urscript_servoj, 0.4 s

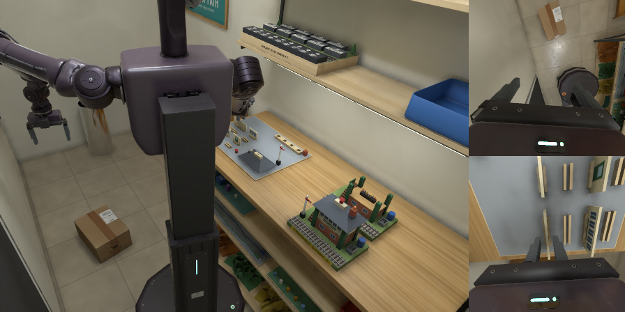R joints 41 9 15 45 40 -85 106, 596 -416 74, 0 0 -100, -29 96 0, 24. L joints -48 121 12 96 -48 16 118, 436 462 173, 0 0 -100, 0 -100 0, 110. Torso joints 860. Base. Camera -838 134 941, 76 -28 -59, -31 -95 5
servoj([0.7129, 0.1499, 0.2580, 0.7842, 0.6983, -1.4841, 1.8552]) # right
rq_move(199) # right
servoj([-0.8334, 2.1077, 0.2086, 1.6711, -0.8435, 0.2853, 2.0658]) # left
rq_move(0) # left
set_torso([0.860])
set_base([0.000, 0.000, 0.0000])

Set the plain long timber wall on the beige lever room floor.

servoj([0.7412, 0.1381, 0.3285, 0.6697, 0.6387, -1.3719, 1.8821]) # right
servoj([-0.8325, 2.1070, 0.2081, 1.6717, -0.8437, 0.2849, 2.0656]) # left
set_base([0.000, 0.000, -0.0001])
